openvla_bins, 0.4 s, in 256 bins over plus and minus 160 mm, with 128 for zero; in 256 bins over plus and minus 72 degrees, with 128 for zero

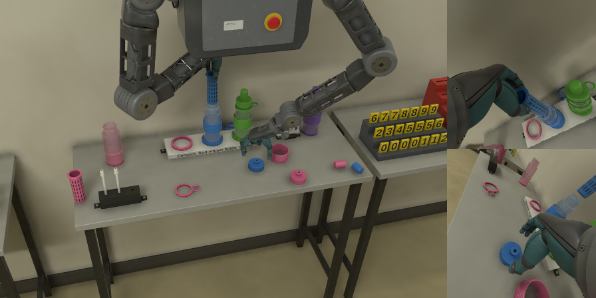R 125 20 1834, -3 78 63, -96 -19 19, 80, tips 15 -1 124, 24 94 125, 7 94 125, -10 40 66. L -39 -269 1788, -6 77 64, 25 63 -74, 35, tips 16 -21 124, 24 -71 126, 6 -72 126, -10 -43 56. Base. Camera 1213, 1 -79 -62

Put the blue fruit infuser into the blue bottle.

128 128 128 128 128 128 215 128 128 128 128 128 128 128 128 128 128 128 128 128 133 132 129 127 129 53 128 128 128 128 128 128 128 128 128 128 128 128 128 128 128
